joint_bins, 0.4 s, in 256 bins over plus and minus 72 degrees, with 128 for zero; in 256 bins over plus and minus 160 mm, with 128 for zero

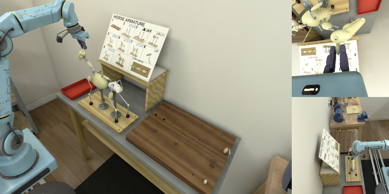R joints -35 18 -33 69 -147 -97 -147, 568 84 347, 26 -9 -96, 0 100 -9, 11. Torso joints 464. Base. Camera 70 -734 714, 64 47 -61, 62 -78 6

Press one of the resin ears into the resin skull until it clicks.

128 128 128 130 127 130 127 0 128 128 128 128
